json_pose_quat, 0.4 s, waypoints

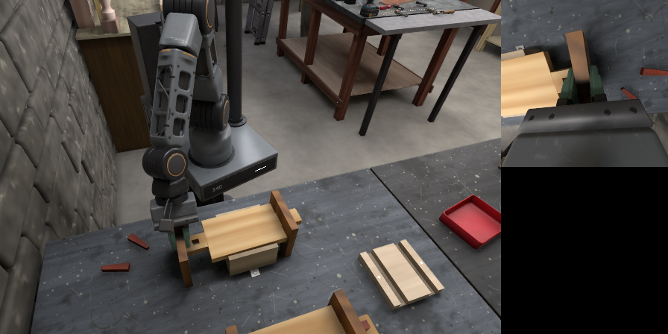R 373 -246 107, 41 -13 -90, -28 -96 1, 18. Base. Camera 780 -344 715, -59 42 -69, 55 83 3
{"arm": {"position": [0.373, -0.246, 0.107], "rotation": [0.038, 0.965, -0.136, 0.219], "gripper": 0.018}, "base": [0.000, 0.000, 0.000]}

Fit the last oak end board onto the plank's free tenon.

{"arm": {"position": [0.386, -0.219, 0.107], "rotation": [0.036, 0.964, -0.139, 0.225], "gripper": 0.000}}
